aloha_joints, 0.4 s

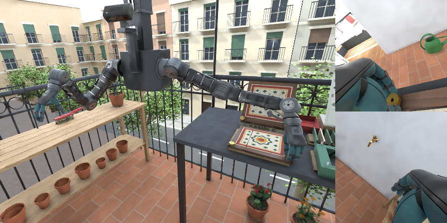R joints 33 26 -14 116 25 -104 23, 557 -243 213, 0 0 -100, 100 0 0, 96, tips 15 -12 123, 21 106 124, 4 106 125, -13 107 122. L joints -29 58 59 49 82 -66 -55, 217 881 46, 0 1 -100, -96 -27 0, 19, tips 16 -29 124, 23 -64 125, 7 -63 125, -10 -43 56. Torso joints 326. Base. Camera 1009 719 533, -82 -45 -36, -46 89 -6
[-0.505, 1.018, 1.035, 0.848, 1.437, -1.150, -0.965, 0.20, 0.016, -0.029, 0.124, 0.023, -0.064, 0.125, 0.007, -0.063, 0.125, -0.010, -0.043, 0.056, 0.579, 0.454, -0.242, 2.019, 0.435, -1.808, 0.406, 1.00, 0.015, -0.012, 0.123, 0.021, 0.106, 0.124, 0.004, 0.106, 0.125, -0.013, 0.107, 0.122, 0.326, 0.000, 0.000, 0.000]

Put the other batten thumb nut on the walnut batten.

[-0.572, 0.930, 1.075, 1.043, 1.269, -1.062, -0.604, 0.23, 0.016, -0.027, 0.124, 0.023, -0.066, 0.125, 0.007, -0.065, 0.125, -0.010, -0.043, 0.056, 0.579, 0.456, -0.240, 2.020, 0.436, -1.810, 0.405, 1.00, 0.015, -0.012, 0.123, 0.021, 0.106, 0.124, 0.004, 0.106, 0.125, -0.013, 0.107, 0.122, 0.325, 0.000, 0.000, 0.000]
